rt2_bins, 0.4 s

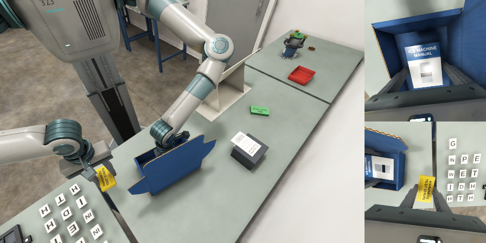R 519 -159 137, 0 0 -100, -3 -100 0, 48. L 556 77 15, 0 0 -100, 100 -3 0, 116. Base. Camera 856 -40 723, -53 34 -78, 55 84 -1

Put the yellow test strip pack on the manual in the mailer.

0 130 142 130 128 128 128 169 125 137 181 128 128 124 25 128 128 128
